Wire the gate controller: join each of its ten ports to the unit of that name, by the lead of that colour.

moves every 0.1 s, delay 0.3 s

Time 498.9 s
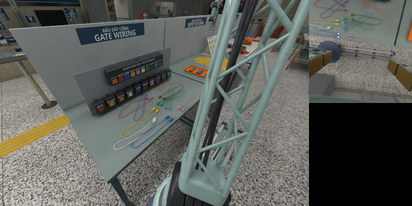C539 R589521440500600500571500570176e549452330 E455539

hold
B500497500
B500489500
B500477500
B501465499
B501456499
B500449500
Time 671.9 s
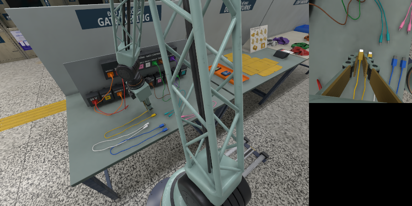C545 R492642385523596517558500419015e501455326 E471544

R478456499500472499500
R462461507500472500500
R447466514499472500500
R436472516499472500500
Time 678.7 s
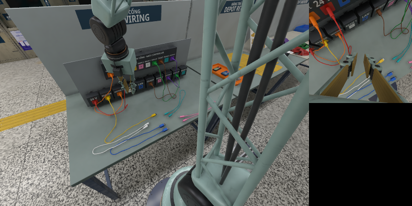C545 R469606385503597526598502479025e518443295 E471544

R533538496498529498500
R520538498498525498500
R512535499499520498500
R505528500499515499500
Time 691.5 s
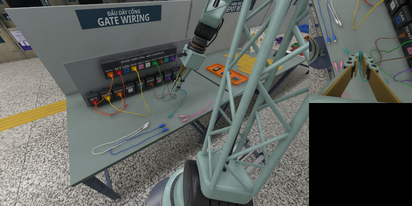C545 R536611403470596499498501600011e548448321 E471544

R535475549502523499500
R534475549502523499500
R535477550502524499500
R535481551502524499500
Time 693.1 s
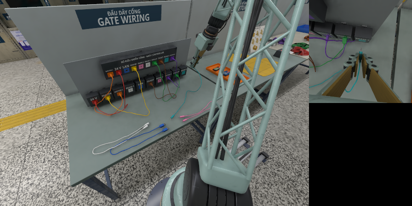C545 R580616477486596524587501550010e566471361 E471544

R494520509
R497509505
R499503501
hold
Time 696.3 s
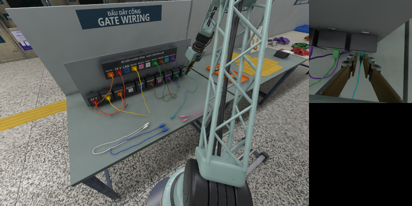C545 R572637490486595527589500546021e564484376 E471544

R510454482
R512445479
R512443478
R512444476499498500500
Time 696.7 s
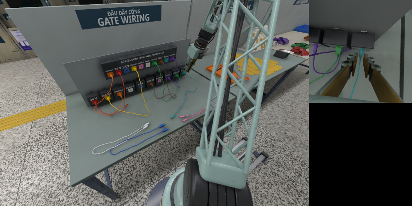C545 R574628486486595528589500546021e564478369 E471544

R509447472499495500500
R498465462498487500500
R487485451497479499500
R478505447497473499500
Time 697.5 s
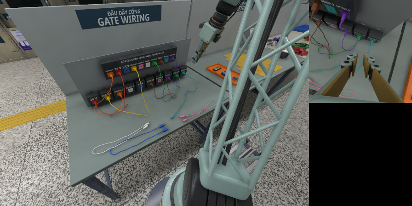C545 R575595457480595523572498570021e562457339 E471544

R472521449497470499500
R473521448497470499500
R473522449497470499500
R473523449497470499500
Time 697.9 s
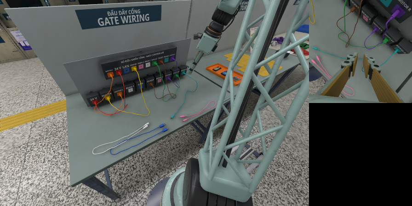C545 R563604435475596512535498594021e558454332 E471544

R474523449498470499500
R474525450498470499500
R475527451498471499500
R475528454498471499500
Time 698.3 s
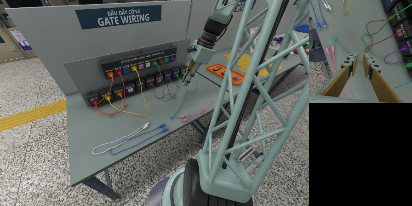C545 R551613413476597500492498600021e553451328 E471544

R477528456499472499500
R480526462499476499500
R484522468499480499500
R488516478499486500500
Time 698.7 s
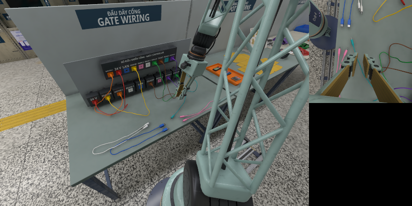C545 R540625392480598490450499586021e548451327 E471544

R493510485499491500500
R497505492499495501500
hold
hold
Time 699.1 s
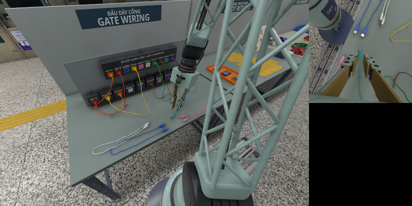C545 R533635378486598485426500567021e543451329 E471544

hold
R500512502
R501523503
R502530505
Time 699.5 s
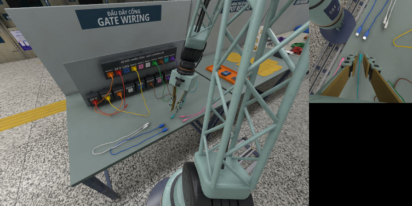C545 R532636376486598484423500564021e542452329 E471544

R502528503
R501522502501500499500
R501514501
R501507500
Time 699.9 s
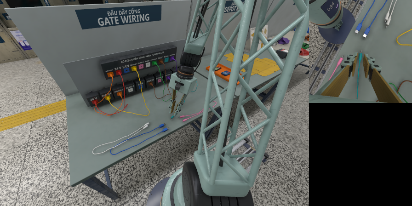C545 R533644377486598483423500564021e543456339 E471544

hold
R500500500
hold
hold
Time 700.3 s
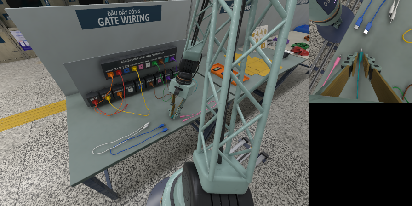C545 R533652378487598483423500564021e543460346 E471544

R500501500500500500479
R500500500
hold
hold
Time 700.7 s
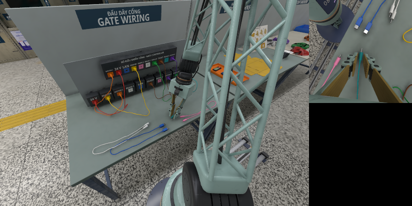C545 R533651378487598484423500564021e543460346 E471544

hold
hold
hold
hold
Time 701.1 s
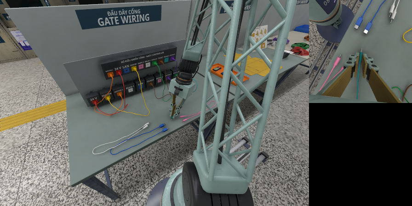C545 R533652378487598484423500564010e543460346 E471544

R500489500
R500476500500502500500
R500460499500508500500
R500451501500515500500
R500447503499522501500
R500451507499527501500
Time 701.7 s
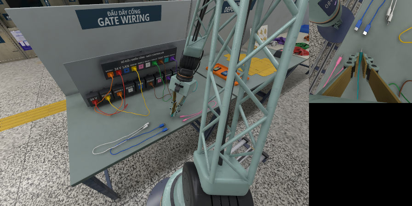C545 R533644378487598485425500566010e543457341 E471544

R500456514499529501500
R501460521499529501500
R501465529499529501500
R501470536499530501500
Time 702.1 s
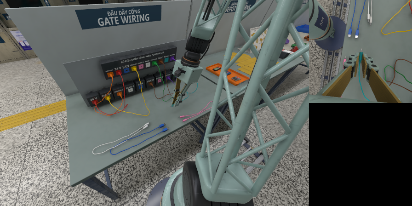C545 R533622380482598491452500588010e543447318 E471544

R502476543500530500500
R503479548501529500500
R502481551501529500500
R502481552501530500500
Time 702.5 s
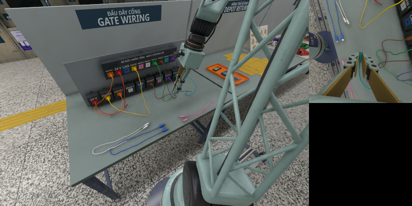C545 R534607393480598498495501600010e544444309 E471544

R502482552502530500500
R503481552503530500500
R503482552503530500500
R502482553502530500500
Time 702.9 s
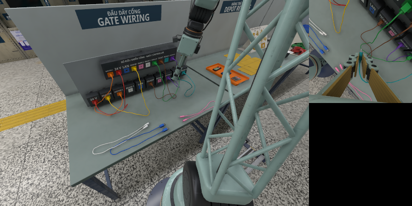C545 R535599415481598506538502592010e544446314 E471544

R500485554502528500500
R498491554502526500500
R492504546502517500500
R487516536503508500500
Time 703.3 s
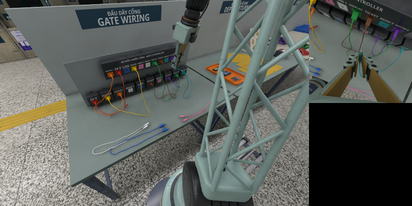C545 R536590438486598513574501567010e543449322 E471544

R488516526
R491509517
R494504509
R498503503501500500500
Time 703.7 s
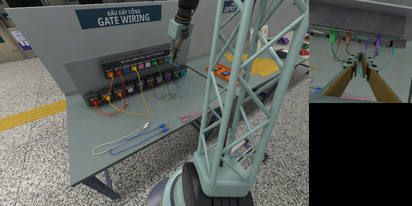C545 R533593456490598516587501549010e541454336 E471544

R500501500
hold
hold
R499500502
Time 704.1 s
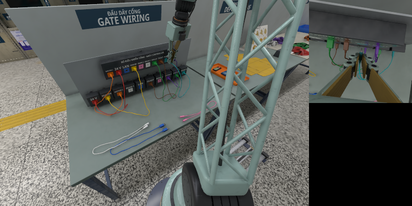C545 R531594459490598518587500549010e540456340 E471544

R497500505
R496500506
R497500506
R497499505
R496500506
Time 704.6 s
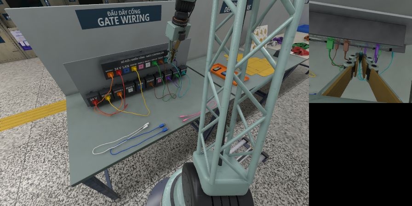C545 R530594460490598518587500549010e540457341 E471544

R496500506501500501500
R496500506
R495500506
R494500508502500500500
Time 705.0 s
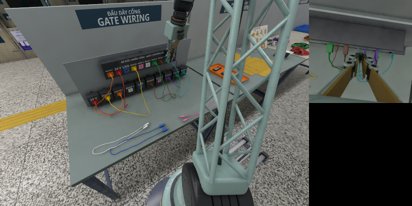C545 R529594463490598518587500549010e539458343 E471544

R494500508
R493500510
R494500509502499502500
hold
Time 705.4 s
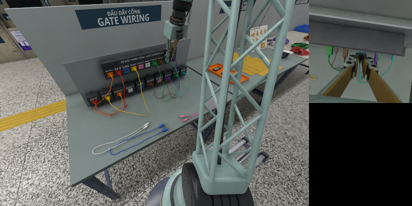C545 R528594464490598518587500549010e538458344 E471544

R496500506503500502500
hold
R496500505
R497500503
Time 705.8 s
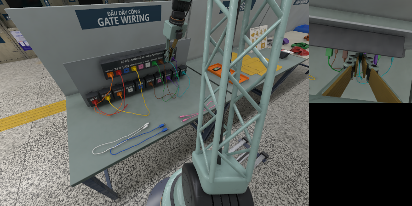C545 R527594466489598518587500550010e538459345 E471544

R498500501502500501510
R498500500
hold
hold
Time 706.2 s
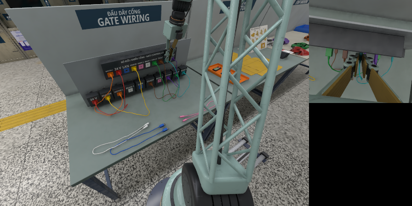C545 R527594465490598518587500549010e538459344 E471544

R500499499
R502491496
R503482490500501500494
R496479476500506500500
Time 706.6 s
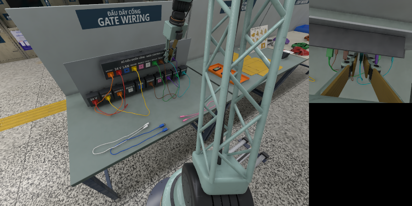C545 R527594465489597520587500549021e538458343 E471544

R487483464500511500500
R479490455499514500500
R476498453498516500500
R474504454498517500500
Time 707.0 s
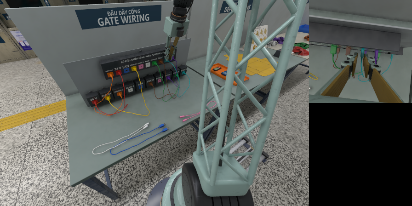C545 R527588460489597520589500546020e538455336 E471544

R474506453498517500500
R474508453498517500500
R474512454498517500500
R475516455498516501500
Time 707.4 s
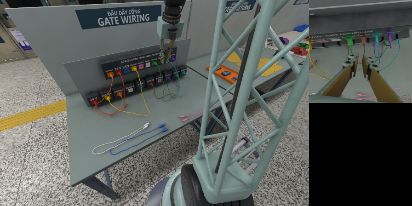C545 R517587440495597523597500523015e534447318 E471544

R475518456497516501500
R476519456497517501500
R475520456498517501500
R476521456498517501500
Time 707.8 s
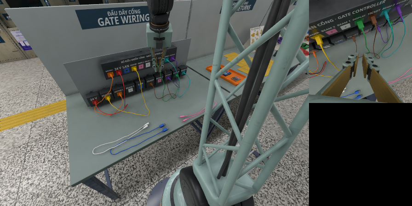C545 R505592420501597524600499498015e530444305 E471544

R476520456498516501500
R476521457497516501500
R475521456497517502500
R475521456497517502500
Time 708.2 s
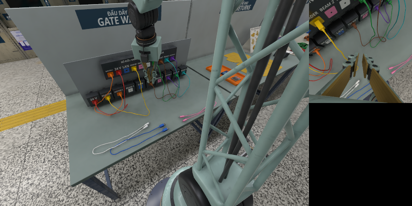C545 R495600401507597523596500471015e526443299 E471544

R476520456497517502500
R475521456497517502500
R474521458497517501500
R474521457497517501500
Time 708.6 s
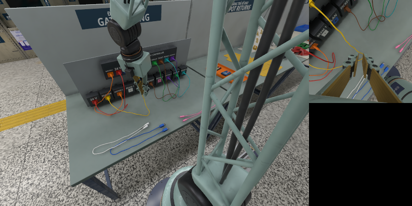C545 R484609382512597521585500448015e520443296 E471544

R475522456497517502500
R477524456497517502500
R478526459497517502500
R483528468497516502500
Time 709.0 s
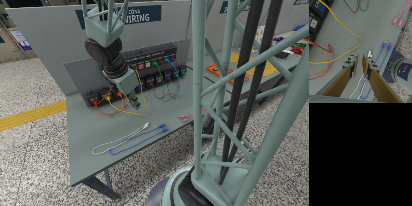C545 R473618363517597517569501428015e511444296 E471544

R488527476497514502500
R492524487497511502500
R496518494497507502500
R499510499498504502500
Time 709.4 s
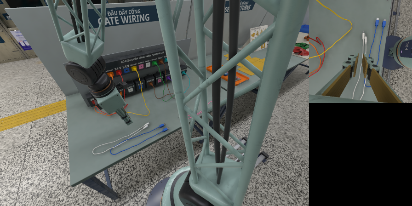C545 R464628346520597513549501413015e499447297 E471544

hold
R500500500
hold
R499502500
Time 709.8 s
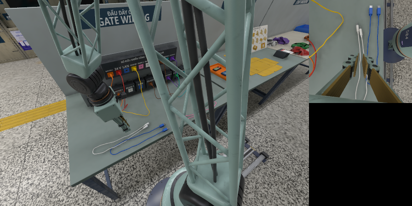C545 R462636342520598509538501407015e491450302 E471544

R498512499
R497523499
R496529499
R496528499
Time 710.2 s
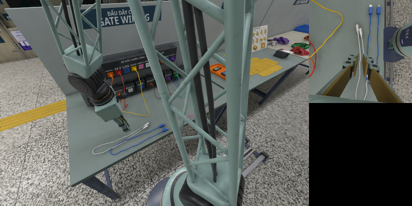C545 R462636342519598508538500407015e491450302 E471544

R496521499
R498513499
R499506499
R500503500
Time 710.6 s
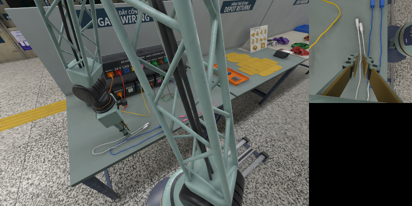C545 R460648342520598508538500407015e481456309 E471544

hold
hold
hold
R500500500500500500485
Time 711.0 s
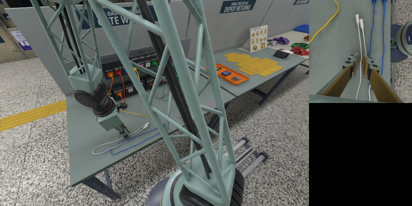C545 R460652342520598508538500407015e477458311 E471544

hold
hold
hold
hold
hold
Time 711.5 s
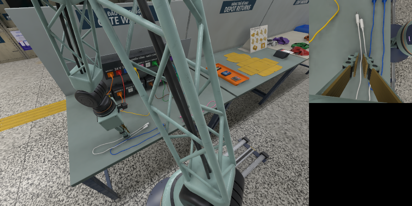C545 R460652342519598508538500407013e477458311 E471544

hold
hold
R498491500
R495482499
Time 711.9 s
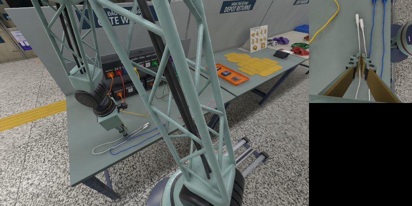C545 R460652342519598508538500407001e477458311 E471544

R484475497
R470475496
R459485493
R455499493499500500500
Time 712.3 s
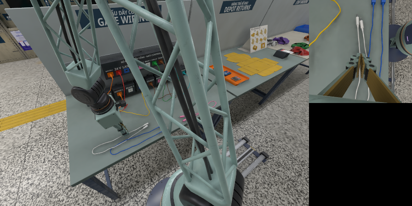C545 R458646341519598508538500407001e480456308 E471544

R463515494
R475524496
R486524498
R494517499
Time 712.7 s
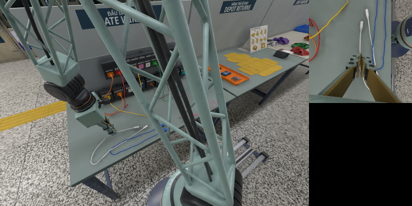C545 R441642339520598508538500407001e477456303 E471544

R499508500
R500503500
hold
hold
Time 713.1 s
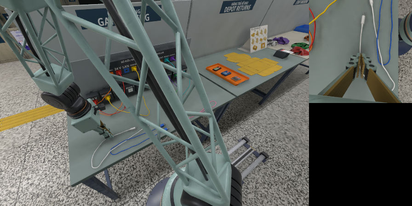C545 R436651338520598508538499407001e466462306 E471544

hold
R500500500500500500515
hold
hold
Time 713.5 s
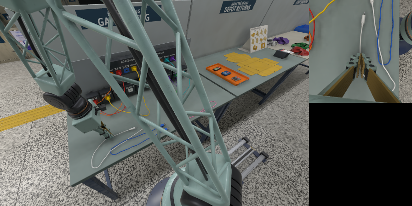C545 R436651338519598508538500407001e466462307 E471544

hold
R500497500
R499488500
R498477499500500500505
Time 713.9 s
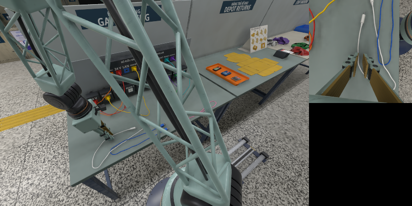C545 R436651338519598508538500407016e466462307 E471544

R497466499
R498458500500499499500
R502454501500499498500
R510457504501499498500
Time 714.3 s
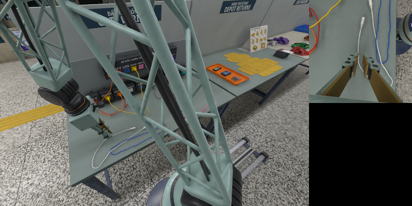C545 R435644338519598508538500407016e470460304 E471544

R525468512501498497500
R538481518501498497500
R543494522501498497500
R545501521501499496500
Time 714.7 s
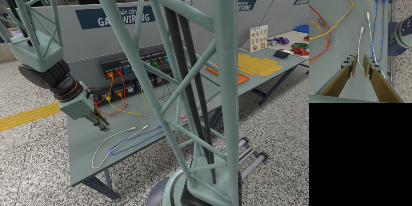C545 R438625339520598509540501408021e485452296 E471544

R543510521502499496500
R539518518502498496500
R529524513
R518527508502499497500
